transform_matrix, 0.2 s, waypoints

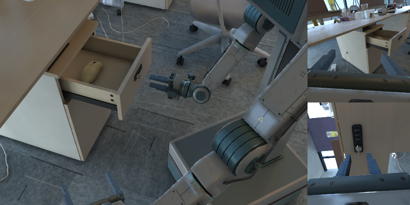R 296 -310 605, 71 -70 0, -1 0 -100, 36. L 689 109 788, 4 -99 -11, -98 -1 -22, 110. Camera 713 555 1611, -28 -58 -77, -90 44 0
right matrix: -0.703 -0.007 0.711 0.296 -0.711 -0.004 -0.703 -0.310 0.008 -1.000 -0.002 0.605; gripper: 0.036
left matrix: -0.215 -0.976 0.036 0.689 -0.119 -0.011 -0.993 0.109 0.969 -0.217 -0.114 0.788; gripper: 0.110

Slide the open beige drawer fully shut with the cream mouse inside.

right matrix: -0.703 -0.002 0.711 0.300 -0.711 -0.001 -0.703 -0.314 0.001 -1.000 -0.001 0.605
left matrix: -0.215 -0.976 0.037 0.689 -0.119 -0.011 -0.993 0.110 0.969 -0.218 -0.114 0.788
